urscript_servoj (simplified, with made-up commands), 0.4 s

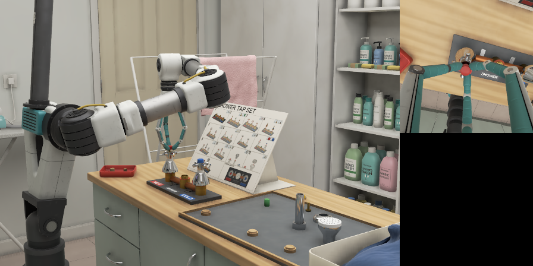R joints 112 21 -89 91 -75 97 0, 491 32 1019, 0 0 -100, -31 -95 0, 13, tips 0 -14 199, 10 6 199, -10 8 198. Torso joints 270. Base. Camera -575 -1607 1430, 58 79 -18, 81 -59 -1
servoj([1.9633, 0.3689, -1.5500, 1.5951, -1.3038, 1.6847, -0.0076])
rq_move(236)
set_thumb([0.000, -0.014, 0.199])
set_index([0.010, 0.006, 0.199])
set_middle([-0.010, 0.008, 0.198])
set_torso([0.270])
set_base([0.000, 0.000, 0.0000])

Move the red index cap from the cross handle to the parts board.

servoj([1.9699, 0.3674, -1.5456, 1.5902, -1.2979, 1.6925, -0.0086])
rq_move(253)
set_index([0.009, 0.006, 0.199])
set_middle([-0.009, 0.008, 0.198])
